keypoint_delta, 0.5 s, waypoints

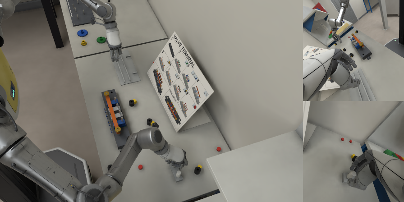R 125 1168 534, 0 100 0, 98 0 -19, 27, tips 15 29 134, 25 72 135, 7 72 135, -11 44 71. L -179 1078 1098, 0 100 1, -32 0 95, 36, tips 14 -25 134, 26 -77 135, 7 -77 135, -11 -43 71. Base. Camera 1221, 2 80 60, 100 -2 0

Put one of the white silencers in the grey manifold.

R500500500513500497487500503t501507500i500494500m500491500r500500500 L500500500502500496498500504t500500500m500500500r500500500 B500500500
